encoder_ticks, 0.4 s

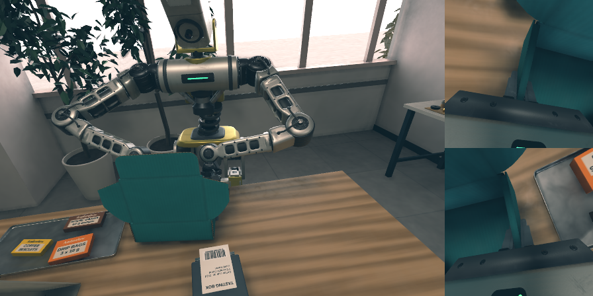R joints 60 53 -99 120 -153 66 84, 406 -193 38, 47 1 -88, 1 -100 -1, 9. L joints 60 24 -99 109 -150 82 94, 403 43 36, 45 1 -89, 1 -100 0, 9. Torso joints 468. Base. Camera 943 115 584, -88 -5 -48, -2 100 -6
2732,2654,918,3413,304,2796,3008,9,2735,2318,926,3284,347,2979,3122,9,468,0,0,2048

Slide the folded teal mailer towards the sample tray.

2726,2644,915,3394,313,2789,3001,0,2723,2322,918,3281,316,2963,3134,0,468,0,0,2048
